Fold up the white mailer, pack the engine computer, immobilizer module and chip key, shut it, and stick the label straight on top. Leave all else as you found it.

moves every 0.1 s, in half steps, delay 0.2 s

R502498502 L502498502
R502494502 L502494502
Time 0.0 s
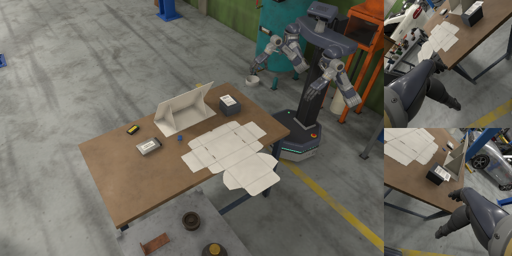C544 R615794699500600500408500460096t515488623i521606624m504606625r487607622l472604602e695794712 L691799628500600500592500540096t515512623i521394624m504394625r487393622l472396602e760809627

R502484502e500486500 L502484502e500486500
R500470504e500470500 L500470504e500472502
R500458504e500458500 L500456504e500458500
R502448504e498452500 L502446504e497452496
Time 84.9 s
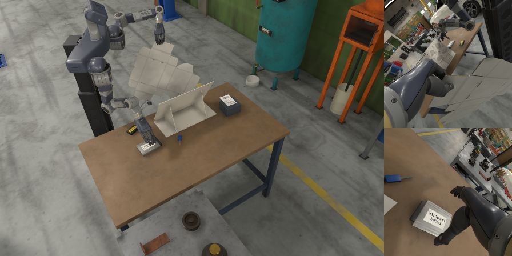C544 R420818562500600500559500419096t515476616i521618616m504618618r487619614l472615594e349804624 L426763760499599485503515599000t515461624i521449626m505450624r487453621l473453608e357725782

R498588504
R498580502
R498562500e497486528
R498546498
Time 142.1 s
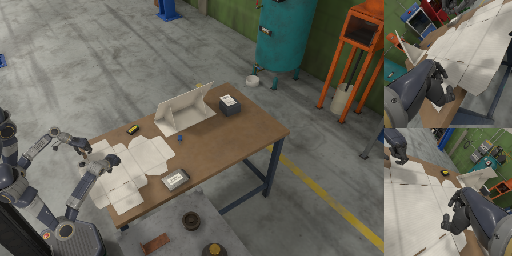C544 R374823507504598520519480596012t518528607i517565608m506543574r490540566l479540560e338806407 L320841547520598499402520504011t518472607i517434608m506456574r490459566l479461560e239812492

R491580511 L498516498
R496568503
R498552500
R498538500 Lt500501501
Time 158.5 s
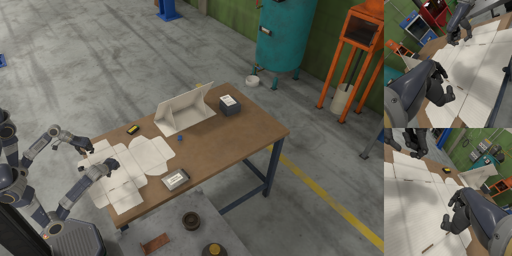C544 R374823496505598521522479595012t518528607i517565608m506543574r490540566l479540560e319813414 L333820535521598498403521511011t518472606i517434608m506456574r490459566l479461560e245814501

R519470396 L499490542500514500500
R516472401 L496496514
R510482437
R503494476
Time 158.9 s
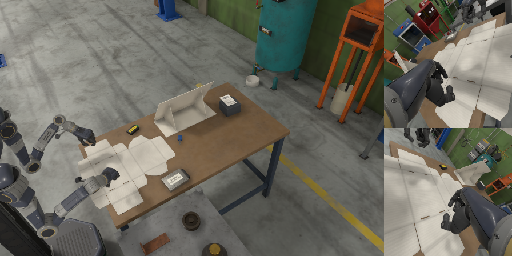C544 R379817475505598521522479595011t518528607i517565608m506543574r490540566l479540560e315814412 L333818545521598495405521522011t518472606i517434608m506456574r490459566l479461560e254815510

hold
hold
hold
hold
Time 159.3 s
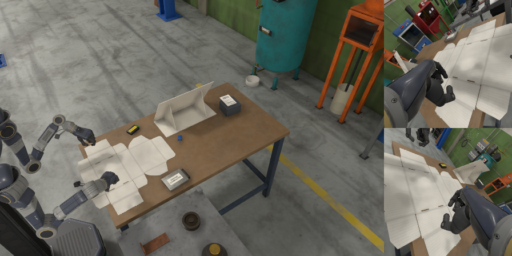C544 R379817472504598520521479595011t518528607i517565608m506543574r490540566l479540560e315814412 L333818545521598495405521522011t518472606i517434608m506456574r490459566l479461560e254815510

R490516465500514500500 L535496476
R484538436500526500500 L574492455
R485556438500524500500 L585490448
R489570456500516500500 L585490448
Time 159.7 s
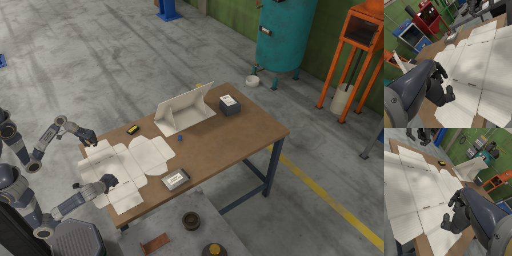C544 R378821465506598520531479593011t518528607i517565608m506543574r490540566l479540560e306815414 L341817540520598495405521522011t518472606i517434608m506456574r490459566l479461560e256815512

R495578477 L585500448
R499576492 L579514445
R498564500 L561542447
R498550500 L540568451
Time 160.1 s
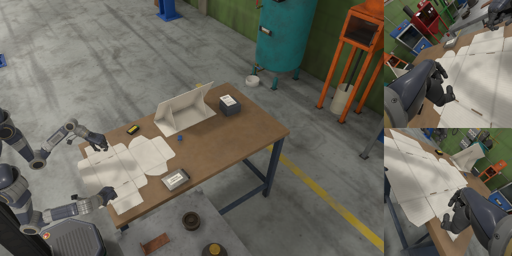C544 R377837459507598520537479590011t518528607i517565608m506543574r490540566l479540560e294814418 L359818528520598495405521522011t518472606i517434608m506456574r490459566l479461560e264813517

R496538500 L523584462
R498528500 L513588475
R498514500 L505580489
R498508500 L500568496
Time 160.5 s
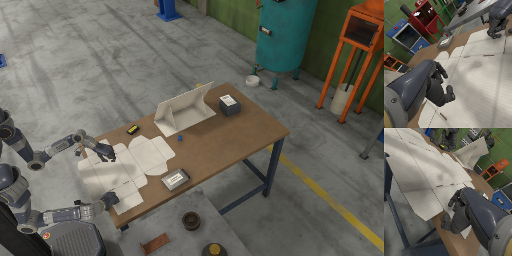C544 R376846459507598519537479590011t518529606i517565608m506543574r490540566l479540560e291814419 L366834520520598495405521522011t518472606i517434608m506456574r490459566l479461560e260814514

L498552500
L498538500
R498506502t500499501 L500520500
R495506507 L498516500
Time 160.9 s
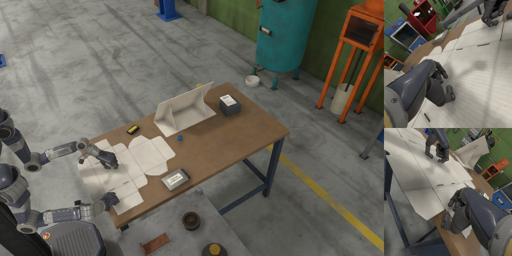C544 R376846459508598519537480591010t518529606i517565608m506543574r490540566l479540560e291813419 L366845520521598495405522521011t518472606i517434608m506456574r490459566l479461560e258814512

R490506517t500498501
R483504526
R487498521 L498514500500500500500
R493492511502500500500 Lt499500501
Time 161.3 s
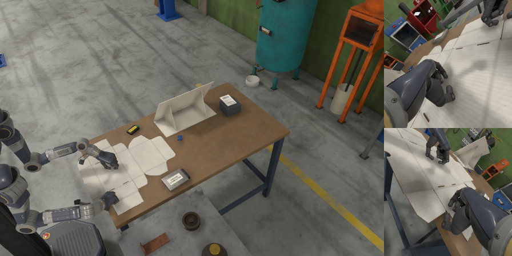C544 R375846461508598518537480591011t515528606i517565608m506543574r490540566l479540560e290813419 L366845520520598496405521521011t518471606i517434608m506456574r490459566l479461560e258814512

R495486509t504500501
R493480509t504500500
R490470513t505501499
R488462517 Lt501501502
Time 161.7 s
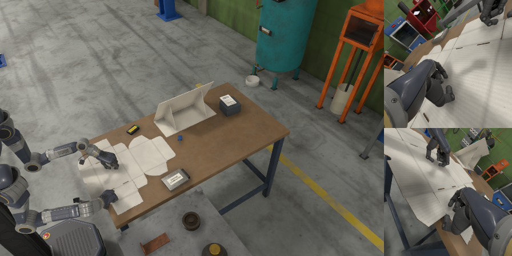C544 R374843462508598519537479590013t515526608i517565608m506543574r490540566l479540560e289813418 L366845520520598497404520521011t516471606i517434608m506456574r490459566l479461560e258814513

R483456526t504503498
R475454537t504503498 Lt502501502
R475456539t499501500e498500502 Lt502502502
R473462543t498500500 Lt502502502
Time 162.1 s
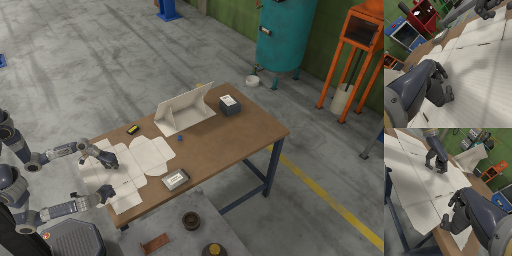C544 R371835468508598519537479591011t519528606i517565608m506543574r490540566l479540560e289813418 L366845520520598497404520521010t516471606i517434608m506456574r490459566l479461560e258814513

R470474547
R466488550 Lt503502502
R466506550
R466524548 Lt503502502
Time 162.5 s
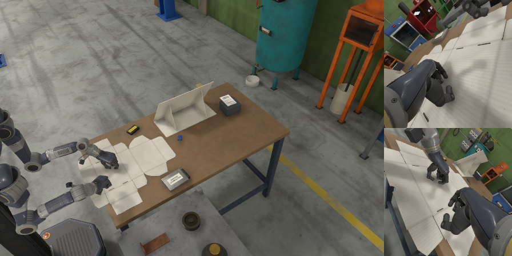C544 R365829478508598519537479590011t518528606i517565608m506543574r490540566l479540560e288813417 L366845520520598497404520521011t517471606i517434608m506456574r490459566l479461560e258814513

R470536545
R473542537 Lt503503502
R480544528
R488540519
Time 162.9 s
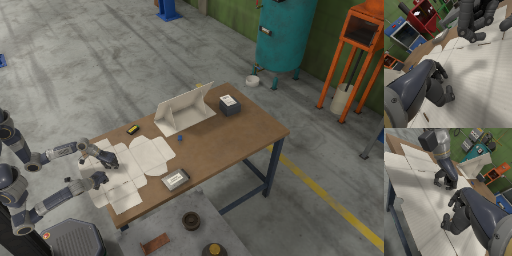C544 R358836488508598519537479590011t518528606i517565608m506543574r490540566l479540560e283812416 L366845520520598497405521521011t517471606i517434608m506456574r490459566l479461560e258814513

R493530509
R496518503
R500488498
R505456491 L497506496
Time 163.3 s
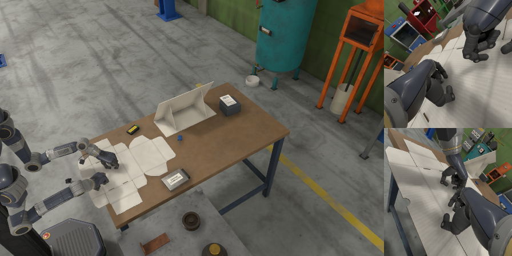C544 R356843490508598519537479590011t518528606i517565608m506543574r490540566l479540560e281811416 L366845520520598497405521521011t517471606i517434608m506456574r490459566l479461560e258814513

R513432479 L494468497
R520422466 L490424501
R530426449 L478402517t499500500
R540438438500498500500 L458412531t498498499
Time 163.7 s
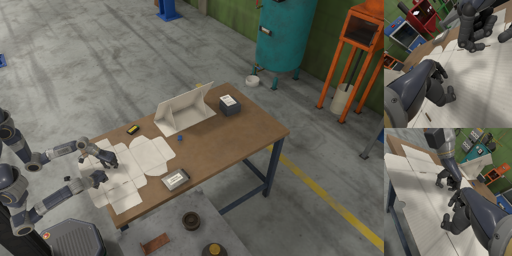C544 R359830486508598519537479590011t518528606i517565608m506543574r490540566l479540560e286813415 L366838520520598496405520522013t520474608i517434608m506456574r490459566l479461560e259814513

R553460448500490500500 L436436545
R565476464500482502500 L421460555t499499499
R570484470500478502500 L414470560
R566486472500478500500 L412472562
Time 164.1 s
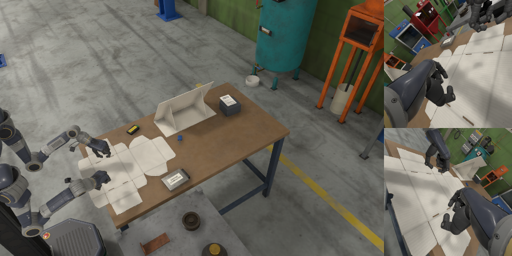C544 R370820476506598520531479593011t518528606i517565608m506543574r490540566l479540560e302815414 L353823530521598496405521521012t518472607i517434608m506456574r490459566l479461560e257815512

R539490481500486500500 L412470562
L417472556
R498498500 L445482536
hold
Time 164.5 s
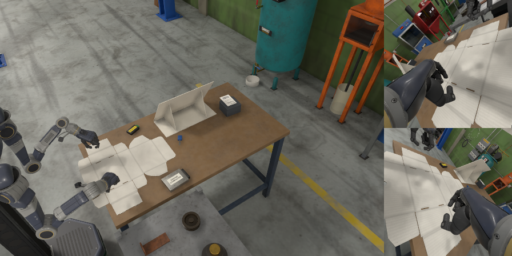C544 R380818472504598520521479596011t518528606i517565608m506543574r490540566l479540560e315814411 L336817543521598496405521521012t518472607i517434608m506456574r490459566l479461560e254815510

hold
hold
L498500500
hold
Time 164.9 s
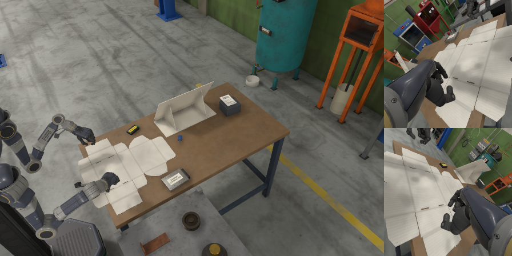C544 R380818472504598520521479596011t518528606i517565608m506543574r490540566l479540560e315814411 L333816544521598496405521521012t518472607i517434608m506456574r490459566l479461560e255815510

R488514482 L479516506
R476542451500504498500 L450548514500502500500
R471568440 L438574517500504500500
R476582453500502500500 L448588512500504500500
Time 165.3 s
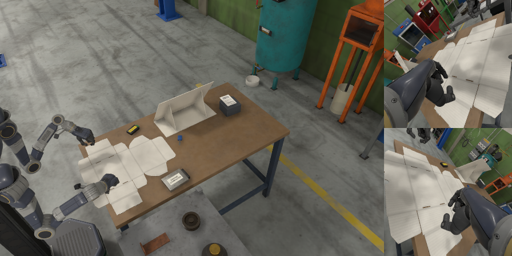C544 R377823467505598520522479595011t518528606i517565608m506543574r490540566l479540560e308815413 L328821546520598496405521522012t518472607i517434608m506456574r490459566l479461560e252815507

R487584472 L469588508
R495576487 L487578505
R498560496 L498562502
R498544498 L498546498
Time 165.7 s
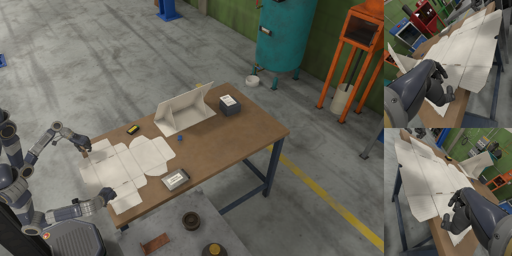C544 R374840460505598521523479595011t518528606i517565608m506543574r490540566l479540560e296814417 L321839548520598495405521524012t518472607i517434608m506456574r490459566l479461560e247814499

R498526500 L498528498
R498510500
L498504500
Rt500499501
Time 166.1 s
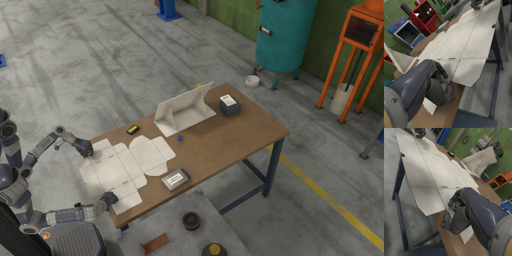C544 R374846460505598520523479595010t517529605i517565608m506543574r490540566l479540560e295814418 L321846548520598495405521524011t517471606i517434608m506456574r490459566l479461560e246814498

Rt500498502
R493506509 L505502491
R485504522 L513500475
R481502526 L516498470
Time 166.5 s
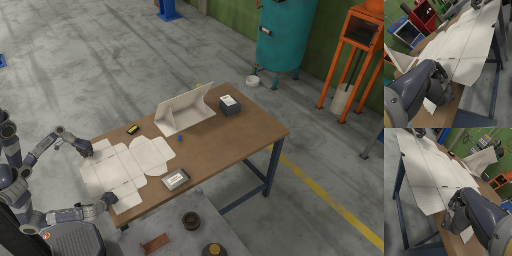C544 R374846460505598519523480595011t517529606i517565608m506543574r490540566l479540560e294814418 L321846548520598496405520523012t517472606i517434608m506456574r490459566l479461560e245814498

R488496515t502498502 L510492483
R491490509 L505486489
R493486509t504500501 L505480491t503498499
R491486507t505501499 L503482490t504497498
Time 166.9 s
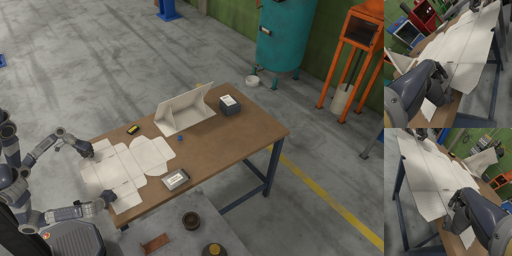C544 R372845463505598519523480595013t514526608i517565608m506543574r490540566l479540560e293814418 L323844545520598496405520523014t514474608i517434608m506456574r490459566l479461560e244814497

R491490507t506503498 L501490490t505496498
Rt506504497 Lt505496498
Rt506505497 Lt506495498
Rt507505497
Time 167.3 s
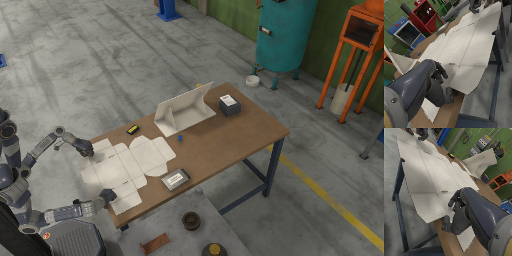C544 R372843463505598520523480595015t515525608i517565608m506543574r490540566l479540560e293814418 L323842545520598496405520524014t514474607i517434608m506456574r490459566l479461560e244814497

Rt507506497 Lt507495497
R491490509 L503490488t507494497
R486474514t507507497 L508474483
R481460526t507507497 L514460471t507494498
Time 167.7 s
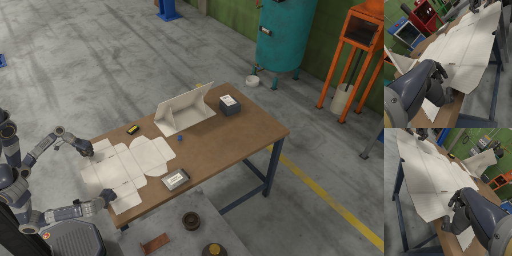C544 R372843463505598520523480595014t516525607i517565608m506543574r490540566l479540560e293814418 L323842545520598496405520523013t515474606i517434608m506456574r490459566l479461560e244814497

R474454535t507508497 L519454462t507493498
R468458546502500502500t508508497 L526458453t508493498
R463466556 L531466447
R462478560 L533478446t506497502
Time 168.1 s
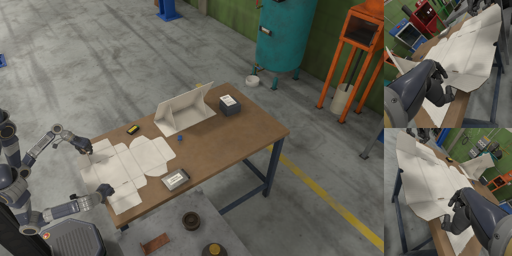C544 R369832468506598520523479595010t517529603i517565608m506543574r490540566l479540560e294814417 L326832539520598496405521524009t518469602i517434608m506456574r490459566l479461560e244814498

R463490558t504501504e484498502 L533488446t503501504
R465504556t501497505e479496504 L533502444t500504505
R467516554t500496504 L531518445t499506505
R466528548t499496503 L529532447t499506503
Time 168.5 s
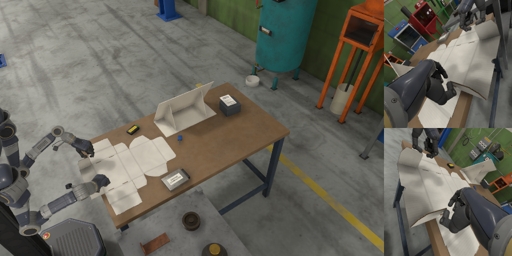C544 R362830480505598520523480595006t523534604i517565608m506543574r490540566l479540560e292814417 L333829528520598495405520524006t523466604i517434608m506456574r490459566l479461560e242814498

R469538541t498496503 L524538453t498504502
R476542533t498496502 L519542464t497503501
R483540524t497497501 L513540475t496502501
R490534513t496498500 L508534485t496501500e495498489
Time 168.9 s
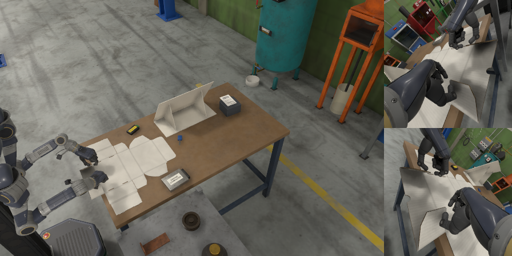C544 R356837490505598520523480595010t521529607i517565608m506543574r490540566l479540560e287813416 L339837518520598495405520524012t521472608i517434608m506456574r490459566l479461560e238813497

R495528507 L503526490
R498504500t497499500 L500504498t498500499
R501470494t498500500 L496472503
R508444485 L490442513
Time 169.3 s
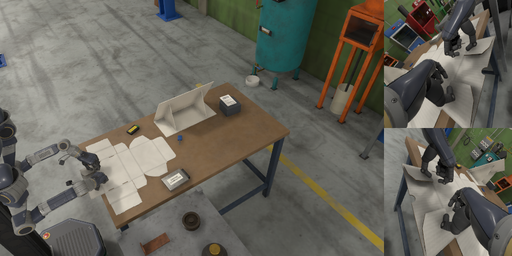C544 R355842492505598520523479595012t517527607i517565608m506543574r490540566l479540560e285812416 L340842516520598495405520524012t517473607i517434608m506456574r490459566l479461560e238813496

R515426474 L483426524
R525424457t501501500 L473424541t501499500
R533432442t501501499 L463432556
R547448443 L470448567
